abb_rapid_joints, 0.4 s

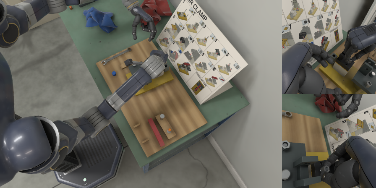R joints -32 34 21 76 9 -76 -41, 554 14 107, 5 -4 -100, 63 78 0, 2, tips 16 35 124, 17 57 125, 6 45 62, -10 43 56, -22 42 51. L joints 38 62 -74 43 121 -75 -30, 565 149 159, -46 -62 -64, -80 60 0, 53, tips 15 -13 125, 24 -81 126, 7 -81 126, -10 -40 66, -21 -39 59. Torso joints 697. Base. Camera 267 -411 1049, 16 33 -93, 88 -48 -2
T_ROB_R: MoveAbsJ [-32.1,33.6,21.5,75.9,9.4,-76.4,-41.4], vmax, fine, tool0;
T_ROB_R: g_MoveTo 1.5;
T_ROB_R: Set_thumb [16.2,34.8,123.6];
T_ROB_R: Set_index [16.9,57.3,125.4];
T_ROB_R: Set_middle [6.4,45.4,62.5];
T_ROB_R: Set_ring [-10.3,42.7,56.2];
T_ROB_R: Set_little [-21.8,41.5,51.1];
T_ROB_L: MoveAbsJ [37.9,62.4,-73.8,42.8,120.5,-75.1,-29.6], vmax, fine, tool0;
T_ROB_L: g_MoveTo 52.8;
T_ROB_L: Set_thumb [15.2,-12.8,124.6];
T_ROB_L: Set_index [23.8,-80.6,125.6];
T_ROB_L: Set_middle [6.6,-80.7,125.9];
T_ROB_L: Set_ring [-9.7,-40.1,66.1];
T_ROB_L: Set_little [-21.4,-38.8,59.5];
Set_torso [697.2];
Set_base [0.0,0.0,0.0];

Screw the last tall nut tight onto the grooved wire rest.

T_ROB_R: MoveAbsJ [-32.4,33.4,21.3,76.2,8.9,-76.1,-40.8], vmax, fine, tool0;
T_ROB_R: g_MoveTo 6.8;
T_ROB_R: Set_thumb [16.0,30.3,123.7];
T_ROB_R: Set_index [16.5,61.3,125.4];
T_ROB_R: Set_middle [6.4,44.6,63.2];
T_ROB_R: Set_ring [-10.7,42.3,55.7];
T_ROB_R: Set_little [-21.4,41.5,51.0];
T_ROB_L: g_MoveTo 53.3;
T_ROB_L: Set_thumb [15.3,-12.9,124.7];
T_ROB_L: Set_index [23.8,-80.8,125.6];
T_ROB_L: Set_middle [6.6,-80.8,125.9];
T_ROB_L: Set_ring [-9.8,-40.1,65.8];
T_ROB_L: Set_little [-21.2,-38.8,59.5];
Set_base [0.0,0.1,0.0];
